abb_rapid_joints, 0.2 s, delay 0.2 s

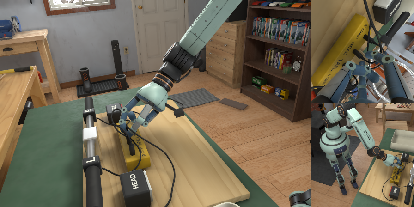R joints -11 46 87 90 33 -119, 646 269 89, 42 65 -63, 43 47 77, 27, tips 0 28 101, 16 8 146, -16 9 146. Torso joints 288. Base. Camera 383 753 440, 32 -84 -45, -95 -31 -8
MoveAbsJ [-10.6,46.2,87.1,89.7,33.5,-118.6], vmax, fine, tool0;
g_MoveTo 26.6;
Set_thumb [0.0,27.9,100.6];
Set_index [15.7,8.0,146.3];
Set_middle [-16.1,8.9,146.4];
Set_torso [288.0];
Set_base [0.0,0.0,0.0];

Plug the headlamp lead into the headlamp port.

MoveAbsJ [-10.1,45.0,88.4,89.7,33.8,-118.9], vmax, fine, tool0;
g_MoveTo 23.4;
Set_thumb [0.0,-18.2,143.6];
Set_index [25.9,15.6,146.3];
Set_middle [-26.3,14.8,146.4];
Set_base [0.0,0.1,0.0];
